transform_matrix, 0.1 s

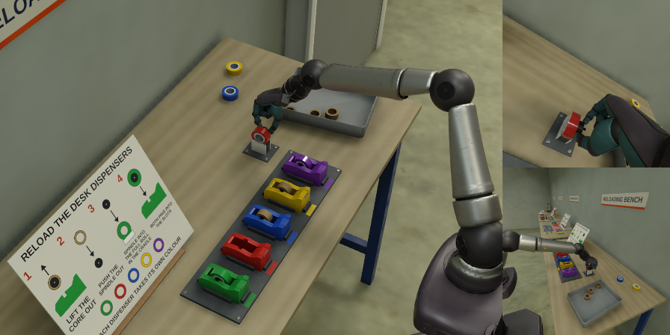R 702 -141 67, 2 14 -99, 100 -5 1, 10, tips 15 29 124, 15 64 125, 6 44 68, -10 41 60, -22 41 54. Base. Camera -3 1179 1440, 35 -61 -72, -87 -50 0
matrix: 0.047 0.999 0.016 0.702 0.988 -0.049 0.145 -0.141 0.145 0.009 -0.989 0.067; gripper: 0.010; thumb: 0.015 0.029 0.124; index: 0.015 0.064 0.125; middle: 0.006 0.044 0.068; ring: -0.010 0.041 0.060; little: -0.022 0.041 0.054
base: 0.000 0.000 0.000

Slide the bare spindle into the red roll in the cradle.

matrix: 0.048 0.999 0.017 0.702 0.959 -0.051 0.279 -0.139 0.280 0.003 -0.960 0.062; gripper: 0.000; thumb: 0.016 0.034 0.123; index: 0.016 0.059 0.124; little: -0.021 0.041 0.054
